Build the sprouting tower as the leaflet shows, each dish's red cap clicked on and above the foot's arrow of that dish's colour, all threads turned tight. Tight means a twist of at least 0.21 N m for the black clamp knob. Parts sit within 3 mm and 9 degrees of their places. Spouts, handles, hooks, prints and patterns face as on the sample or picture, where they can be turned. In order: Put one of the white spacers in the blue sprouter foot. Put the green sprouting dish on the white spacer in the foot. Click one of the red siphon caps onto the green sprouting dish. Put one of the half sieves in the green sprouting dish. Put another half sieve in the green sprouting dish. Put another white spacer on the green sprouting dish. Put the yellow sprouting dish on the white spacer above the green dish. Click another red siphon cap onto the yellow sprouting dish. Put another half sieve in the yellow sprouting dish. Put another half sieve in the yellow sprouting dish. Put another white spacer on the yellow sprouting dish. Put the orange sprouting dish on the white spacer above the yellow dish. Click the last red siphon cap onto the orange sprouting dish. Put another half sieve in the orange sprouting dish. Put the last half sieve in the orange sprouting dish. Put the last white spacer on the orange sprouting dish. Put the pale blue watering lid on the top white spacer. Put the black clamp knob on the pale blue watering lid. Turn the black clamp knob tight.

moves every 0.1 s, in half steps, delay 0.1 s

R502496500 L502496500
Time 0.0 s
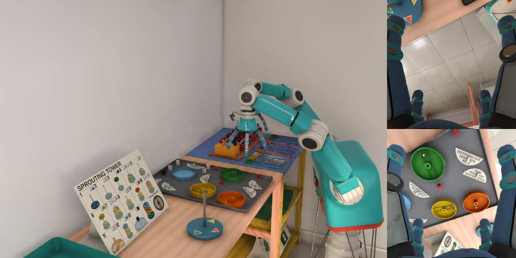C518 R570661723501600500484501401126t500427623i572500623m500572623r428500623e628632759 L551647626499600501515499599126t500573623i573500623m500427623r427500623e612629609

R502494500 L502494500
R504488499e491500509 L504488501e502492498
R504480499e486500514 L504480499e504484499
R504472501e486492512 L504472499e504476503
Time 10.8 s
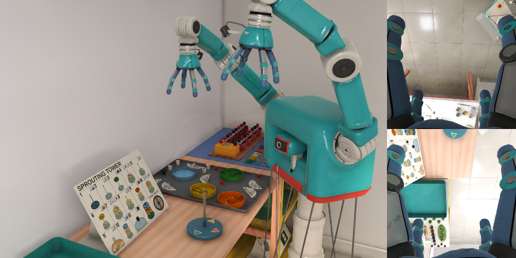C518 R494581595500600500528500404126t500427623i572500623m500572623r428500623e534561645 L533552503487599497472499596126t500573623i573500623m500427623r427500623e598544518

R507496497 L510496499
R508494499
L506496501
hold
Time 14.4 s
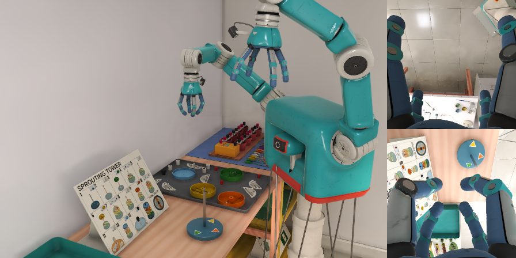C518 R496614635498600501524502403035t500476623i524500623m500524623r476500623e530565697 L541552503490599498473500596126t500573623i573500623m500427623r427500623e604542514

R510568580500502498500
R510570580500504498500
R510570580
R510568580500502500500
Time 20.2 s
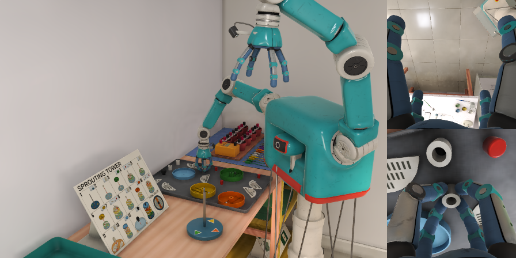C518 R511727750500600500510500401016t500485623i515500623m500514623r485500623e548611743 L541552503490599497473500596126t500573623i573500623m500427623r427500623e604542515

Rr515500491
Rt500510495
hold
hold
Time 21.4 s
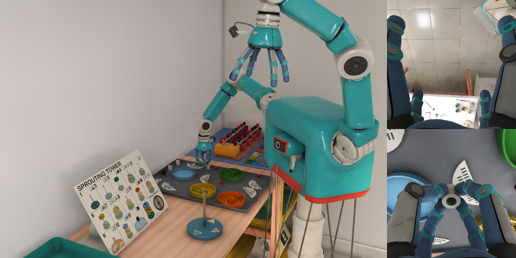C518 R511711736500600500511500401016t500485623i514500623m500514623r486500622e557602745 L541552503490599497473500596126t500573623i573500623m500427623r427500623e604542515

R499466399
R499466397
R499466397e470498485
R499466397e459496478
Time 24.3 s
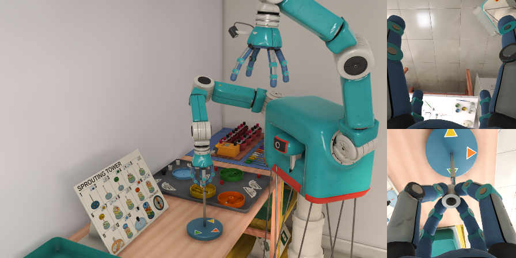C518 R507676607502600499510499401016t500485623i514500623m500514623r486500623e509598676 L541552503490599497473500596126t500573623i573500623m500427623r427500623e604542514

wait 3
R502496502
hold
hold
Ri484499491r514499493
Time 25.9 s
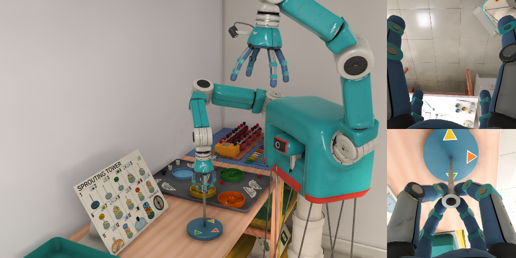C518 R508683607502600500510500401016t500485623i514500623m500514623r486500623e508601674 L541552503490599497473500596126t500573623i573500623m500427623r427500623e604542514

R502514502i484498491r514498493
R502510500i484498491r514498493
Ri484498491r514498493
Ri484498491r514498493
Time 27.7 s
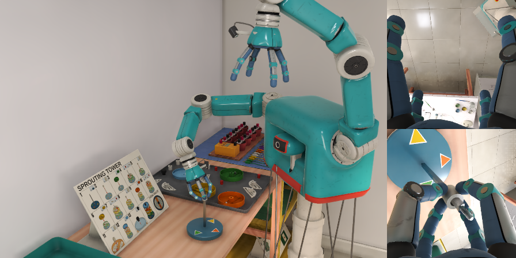C518 R508692607540586468503464407018t500484622i516500623m500515623r485500623e508622689 L541552503490599497473500596126t500573623i573500623m500427623r427500623e604541514

R500542500492500489500t500502499i493499497r503499499
R502560500i493499497
R502572502i493499497r503499500e504542484
R502578502i493499497e507542483
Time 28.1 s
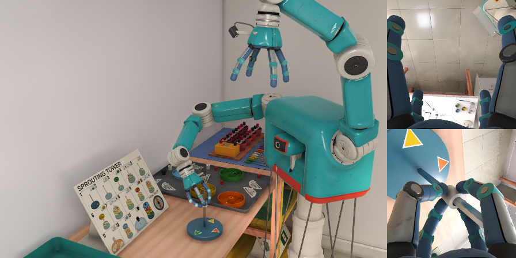C518 R508701607547580462499457410018t500484622i517500624m500516624r485500623e509632690 L541552503490599497473500596126t500573623i573500623m500427623r427500623e604541514

R500574502t500502500i493499497r503499499e509546481
R500564502i493499497r503499499e509542481
R502550500i492499497r503499499
R502534500i492499496
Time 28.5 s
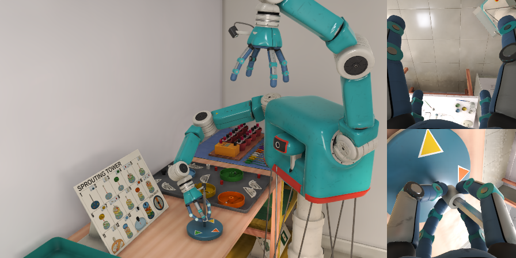C518 R508717607547580462499457409018t500484622i517500624m500516624r485500623e511641686 L541552503490599497473500596126t500573623i573500623m500427623r427500623e604541514

R502518500
hold
R502502500
hold
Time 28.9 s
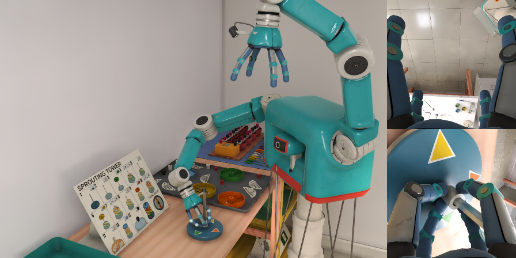C518 R508722607547580462499457410018t500485622i517500624m500516624r485500623e512644684 L541552503490599497473500596126t500573623i573500623m500427623r427500623e604541514

hold
R500502502t500501500i496500498m500496498r502500499
Rt500499500i499500500m500499500r500500501
R500502502t500498500i501500500m500501500r498500500
R497498504t500496500i503500500m500503500r497500500
R495490507t500495500i504500499m500504499r495500500
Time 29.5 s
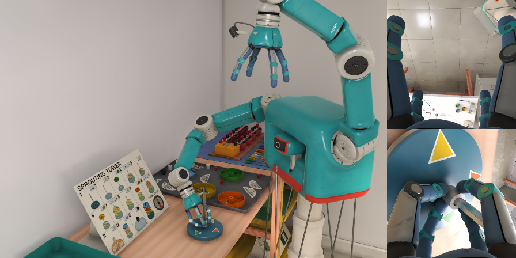C518 R507722607547580462499457410019t500485622i518500624m500517624r485500623e512644684 L541552503490599497473500596126t500573623i573500623m500427623r427500623e604542514

R488478512t500492501i505500499m500507499r492500500
R481458521500502500500i505500499
R479448533504506499500t500502501i497500499m500499499r501500500
R495460548510514498500t500509497i484500494m500482493r515500494
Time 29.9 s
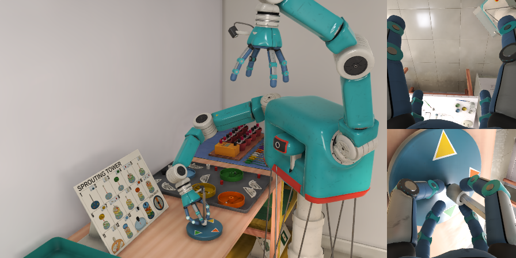C518 R505718610547580462499458409033t500478622i523500623m500524624r479500623e511642687 L541552503490599497473500596126t500573623i573500623m500427623r427500623e604542514

R512478556517520496500t500524487i465500478m500463477r535500478e501460549
R523490562521526497500t500501501i500500501m500499501r500500501
R529496563521530497500t500503499i496500499m500496499r503500499
R535500566521530497500t500497502i503500503m500502502r496500503
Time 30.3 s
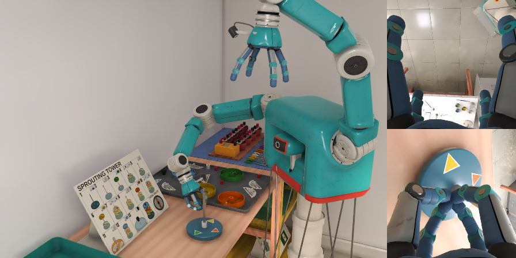C518 R506713622543583465485468406003t500491618i506500616m500507617r494500616e512633697 L541552503490599497473500596126t500573623i573500623m500427623r427500623e604541514

R533500565521530497500t500494503i508500504m500508504r491500504
R533500565521530497500
R533500564521530497500
R533500565520532499500m500503501
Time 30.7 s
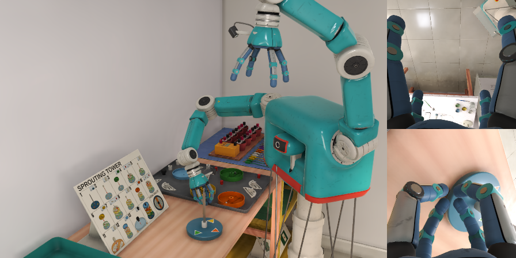C518 R513713636537587469463484409018t500484622i514500622m500515622r486500621e516627709 L541552503490599497473500596126t500573623i573500623m500427623r427500623e604541514

R531500565520532499500e520468539
R531500565518532499500e522464540
R533500564518532499500
R533500564518532501500
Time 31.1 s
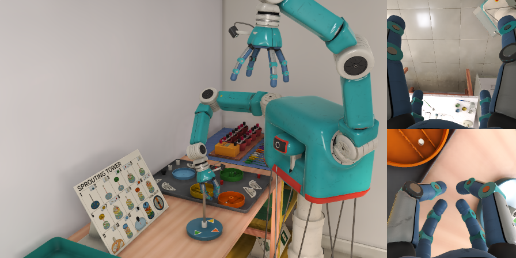C518 R519714650531591474442497419022t500482623i517500623m500518623r482500623e520620718 L541552503490599497473500596126t500573623i573500623m500427623r427500623e604542515

R531500565518534501500
R533500565516534500500
R535500566516534500500
R533500565516534502500
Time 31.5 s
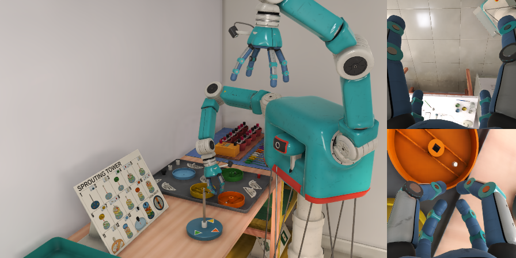C518 R526715665525594479423506436022t500482623i517500623m500518623r482500623e528615727 L541552503490599497473500596126t500573623i573500623m500427623r427500623e604542515

R531500563516534502500
R533500564514534502500
R533500565514534504500
R533500565514534504500
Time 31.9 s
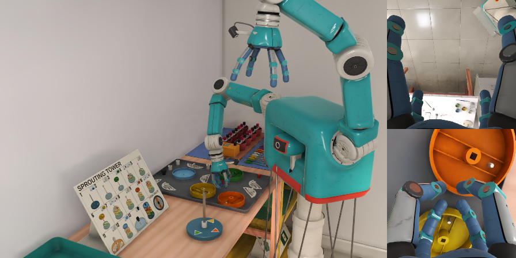C518 R533715679519597484409511459022t500482623i517500623m500518623r482500623e538611736 L541552503490599497473500596126t500573623i573500623m500427623r427500623e604542515

R533500565514534504500
R533500565512534504500
R531500563511534506500
R533502564511536506500
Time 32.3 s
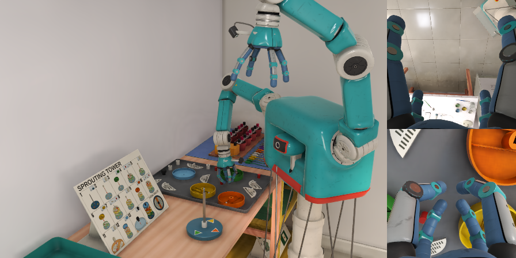C518 R540716693513599489402511485022t500482623i517500623m500518623r482500623e549607743 L541552503490599497473500596126t500573623i573500623m500427623r427500623e604542515

R533502565511536506500
R533500565509536507500
R531500563509534507500
R530500559509532507500
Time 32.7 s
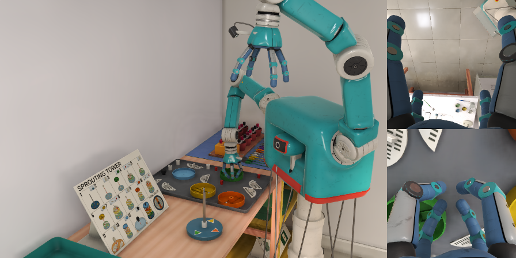C518 R547716707506600495401506513022t500482623i517500623m500518623r482500623e561602747 L541552503490599497473500596126t500573623i573500623m500427623r427500623e604542515

R527500552507528507500
R518498539505522505500
R513498524504514503500
R506498511
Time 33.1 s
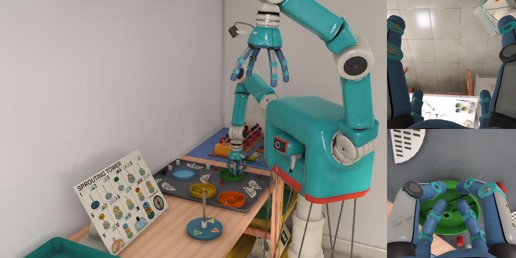C518 R552717718500600499406501534022t500482623i517500623m500518623r482500623e568598748 L541552503490599497473500596126t500573623i573500623m500427623r427500623e604542515

hold
hold
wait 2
R498498500
hold
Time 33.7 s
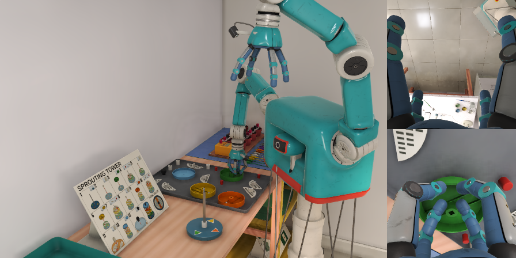C518 R553717720500600500407500536022t500482623i517500623m500518623r482500623e569598748 L541552503490599497473500596126t500573623i573500623m500427623r427500623e604542515

hold
hold
R500510498
R502524498
R502532498500502500500
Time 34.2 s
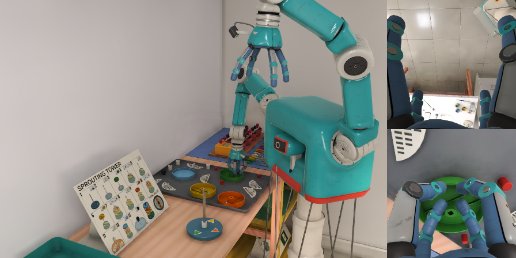C518 R552718719500600500407500536022t500482623i517500623m500518623r482500623e567599748 L541552503490599497473500596126t500573623i573500623m500427623r427500623e604542515

R502532498
R502528498
R502522500
R500510500
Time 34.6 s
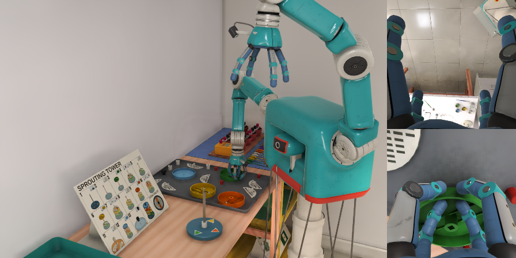C518 R553725719500600500407500537022t500482623i517500623m500518623r482500623e561605747 L541552503490599497473500596126t500573623i573500623m500427623r427500623e604542515

R500502500
hold
Rt500504500i497500500m500496500r503500500
Rt500505500i496500500m500495500r504500500
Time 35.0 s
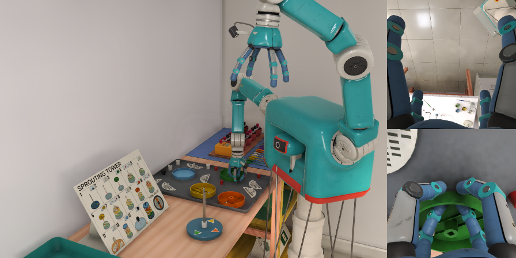C518 R553727719500600500407500537022t500482623i517500623m500518623r482500623e560606747 L541552503490599497473500596126t500573623i573500623m500427623r427500623e604542515

Rt500505500i496500500
Rt500505500i495500500m500495500r504500500
Rt500505500i495500500m500495500r504500500
Rt500505500i495500500m500495500r504500500
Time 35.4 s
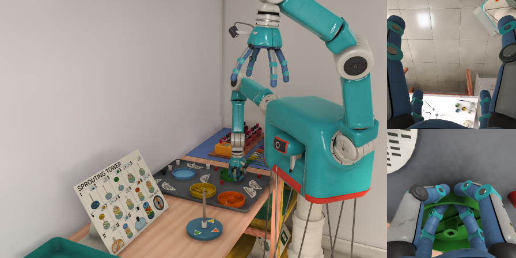C518 R553727719500600500407500537011t500488623i513500623m500512623r487500623e560606747 L541552503490599497473500596126t500573623i573500623m500427623r427500623e604542515

Rt500500499i495500500m500495500r504500500
Rt500499500i495500500m500499500r504500500
Ri500500499r505500500
Rt500501499i497500498m500497498r502500499
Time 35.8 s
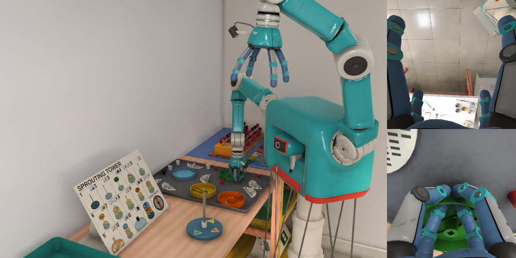C518 R553726719500600500407500537007t500489623i510500624m500510624r490500623e560606747 L541552503490599497473500596126t500573623i573500623m500427623r427500623e604542515

Rt500518489i474500482m500474482r524500483
Rt500531474i458500457m500459457r539500458
Rt500535463i456500437m500457438r542500439
Rm500458439r541500441
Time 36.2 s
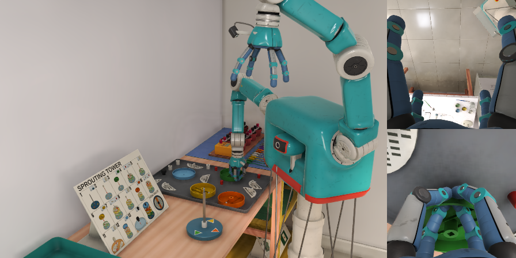C518 R553727719500600500407500537000t500493621i508500622m500506622r493500622e560606747 L541552503490599497473500596126t500573623i573500623m500427623r427500623e604542515

Rt500533465m500458440
Ri457500438r541500442
hold
R502496500
R502484500
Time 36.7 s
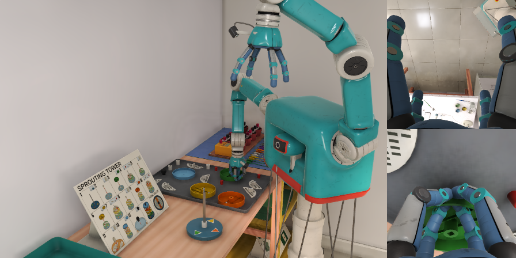C518 R553726719500600501407500537000t500494621i508500622m500506622r494500622e560606747 L541552503490599497473500596126t500573623i573500623m500427623r427500623e604542515

R500468500
R499452496498496500500
R494440487498488500500
R487446476500478500500
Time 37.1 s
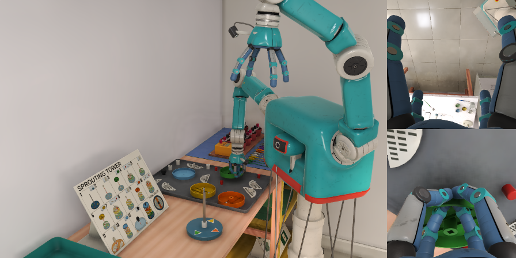C518 R553720719500600500407500536000t500494621i508500622m500506622r494500622e565601748 L541552503490599497473500596126t500573623i573500623m500427623r427500623e604542515

R481460467498468500500t500532467
R477470462498464500500
R475474462498462500500
R476474460498462500500
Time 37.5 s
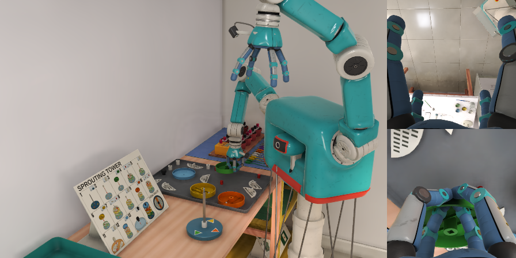C518 R549711712500600499401500515000t500494621i508500622m500506622r494500622e569597748 L541552503490599497473500596126t500573623i573500623m500427623r427500623e604542515

R475474462500462500500
R477474462500462500500
R477474462498462500500
R478474460498462500500
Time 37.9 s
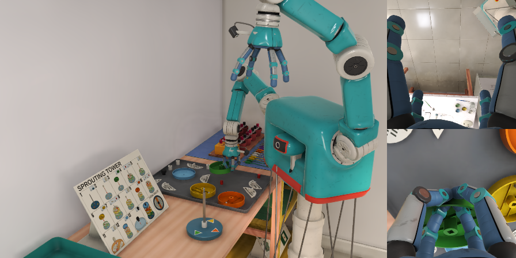C518 R543706704501600499401500486000t500494621i508500622m500506622r494500622e566598747 L541552503490599497473500596126t500573623i573500623m500427623r427500623e604542515

R477476462498462500500
R477476464498464500500e473502490
R479476465498466500500e468498487
R475474462500464502500i457500437r541500443e462494484
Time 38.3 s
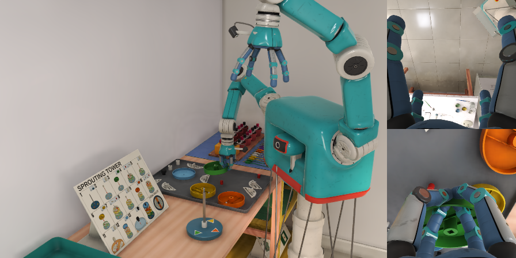C518 R538701696502600497409500459000t500494621i508500622m500506622r494500622e561599746 L541552503490599497473500596126t500573623i573500623m500427623r427500623e604542514

R475474462500462502500
R478474460498462502500
R478474460498462502500
R475474462498462502500
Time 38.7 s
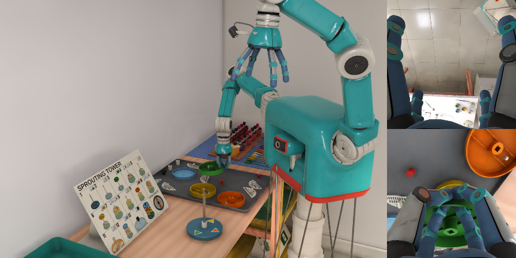C518 R533696688502600497424499435000t500494621i508500622m500506622r494500622e553598743 L541552503490599497473500596126t500573623i573500623m500427623r427500623e605541514

R475474462498462500500
R476474460498464500500
R475472462498464502500e466486473
R477474462498462502500t500531468i457500436m500458439
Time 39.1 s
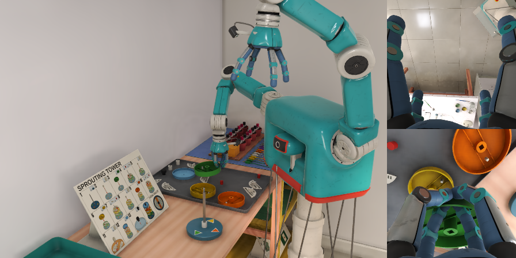C518 R528691679503600496445498416000t500494621i508500622m500506622r494500622e546597738 L541552503490599497473500596126t500573623i573500623m500427623r427500623e604541514

R477474462498462502500
R477474462498462502500
R477472462498462502500
R478474460498462502500
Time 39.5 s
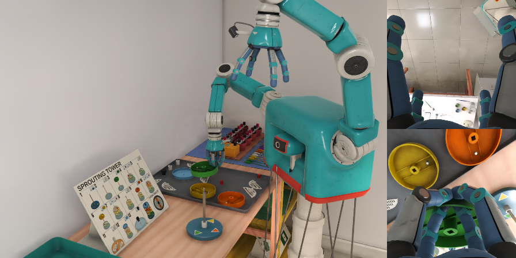C518 R522686671503600495471496404000t500494621i508500622m500506622r494500622e539594733 L541552503490599497473500596126t500573623i573500623m500427623r427500623e604541514

R478474460498462502500
R477474462498462502500
R477474462498464502500
R477474462498464502500
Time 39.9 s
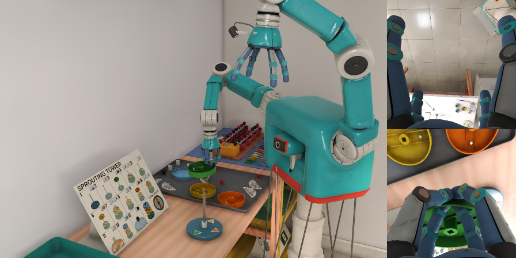C518 R517681662503600495500495400000t500494621i508500622m500506622r494500622e533592726 L541552503490599497473500596126t500573623i573500623m500427623r427500623e604541514

R477474462498462502500e478486469
R480476461495462503500e479488465
R482478459495462503500
R482482459498462502500
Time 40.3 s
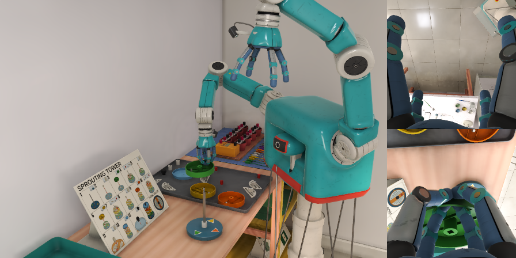C518 R512676654503600494528493404000t500494621i508500622m500506622r494500622e528589720 L541552503490599497473500596126t500573623i573500623m500427623r427500623e604542514

R482482457498462502500t500531469i457500435
R484484455497462504500
R484488455497464504500
R486490456498464502500
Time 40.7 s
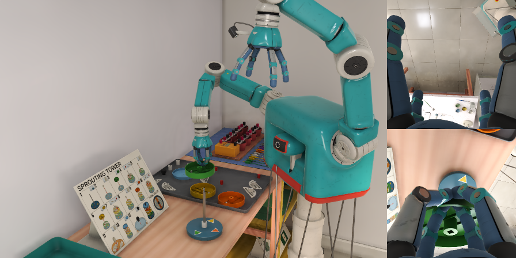C518 R508672644504600493555492417000t500494621i508500622m500506622r494500622e522588712 L541552503490599497473500596126t500573623i573500623m500427623r427500623e604542514

R489492454498462502500
R491494452497462504500e480500457
R491496452497464504500e480502455
R491498452495462503500e482504457
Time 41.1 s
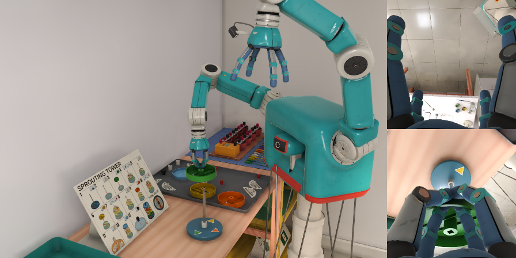C518 R505671634504600493576492436000t500494621i508500622m500506622r494500622e517589703 L541552503490599497473500596126t500573623i573500623m500427623r427500623e604542514

R493502452495462503500e482510459
R494506459498470502500
R494512469498478502500
R497516481498486502500t500531470i457500434r541501443
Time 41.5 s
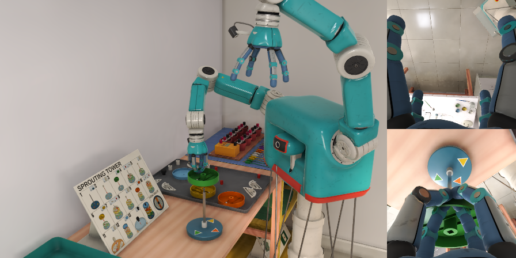C518 R503672624504600492591493458000t500494621i508500622m500506622r494500622e513591694 L541552503490599497473500596126t500573623i573500623m500427623r427500623e604541514

R501520494
R502516500
R502506502500500500500
hold
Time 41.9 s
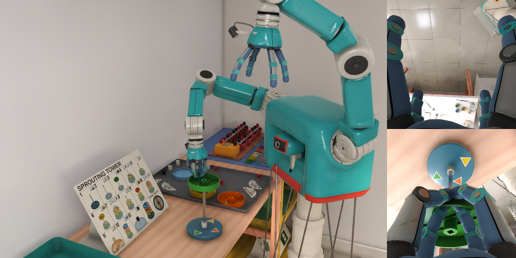C518 R502677621504600491593493464000t500494621i508500622m500506622r494500622e512594691 L541552503490599497473500596126t500573623i573500623m500427623r427500623e604541514

R502496500
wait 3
R502496502
Rt500530471i458500433r541501444
R502496500
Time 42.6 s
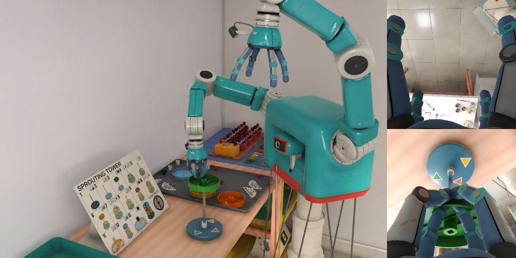C518 R502677621504600492593493464000t500494621i508500622m500506622r494500622e512594692 L541552503490599497473500596126t500573623i573500623m500427623r427500623e604541514

Rm500458438r541501443
hold
R502498500
R500504498502498500500
R501510496502496498500
